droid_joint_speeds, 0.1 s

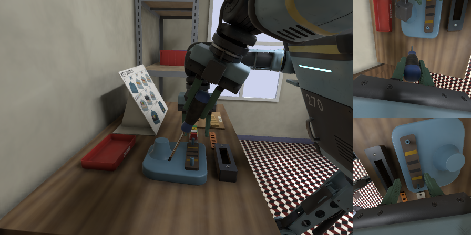R joints 117 10 -92 89 -88 89 -11, 479 15 113, -2 -1 -100, 100 0 -2, 56. L joints 150 54 -110 123 94 -68 145, 483 199 241, 37 -18 -91, -89 20 -41, 29. Torso joints 410. Base. Camera 487 644 364, 8 -95 -31, -100 -9 2

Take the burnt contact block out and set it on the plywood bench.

[-0.06, -0.18, -0.03, -0.24, -0.05, -0.05, -0.07, 0.49, 0.00, -0.01, 0.00, 0.00, 0.00, 0.00, 0.00, 1.00, 0.000, 0.000, 0.000, 0.00]
